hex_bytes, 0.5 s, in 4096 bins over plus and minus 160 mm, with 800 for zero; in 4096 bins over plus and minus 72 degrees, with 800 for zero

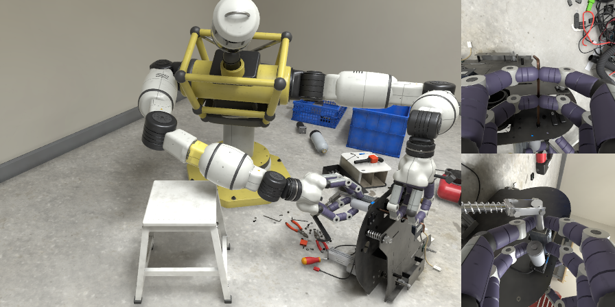R 474 874 1226, 94 29 20, 23 -93 30, 12, tips 30 -15 234, 29 22 234, -29 28 234, -29 -32 234. L 618 839 1057, 1 98 -19, -70 -13 -70, 0, tips 29 11 210, 29 -11 211, -29 -10 210, -29 12 210. Camera 1221, 1 49 87, 100 -2 0

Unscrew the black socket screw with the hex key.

7FF7FF7FE800800800FF88008008008008008008008008008008008008007D57E9B558067F8FFB7FE7E77F58008287E78008257E58007E47F1
